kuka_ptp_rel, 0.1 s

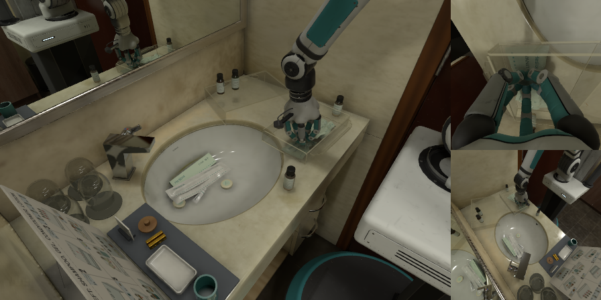R joints 9 22 129 -12 37 63, 420 -85 842, -14 -10 -98, 48 -88 2, 8, tips 0 -13 147, 9 -5 146, 8 12 146, -4 8 146, -12 0 147. Torso joints 643. Base. Camera 149 565 1416, 50 -54 -68, -76 -65 -4

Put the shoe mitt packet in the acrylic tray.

GRIP(0.4)
SET_thumb({thumb_x 0.0, thumb_y -1.4, thumb_z 0.7})
SET_index({index_x 2.1, index_y -1.1, index_z 0.2})
SET_middle({middle_x 1.7, middle_y 1.4, middle_z 1.2})
SET_ring({ring_x -1.0, ring_y 2.4, ring_z 1.0})
SET_little({little_x -1.5, little_y -0.4, little_z 0.7})
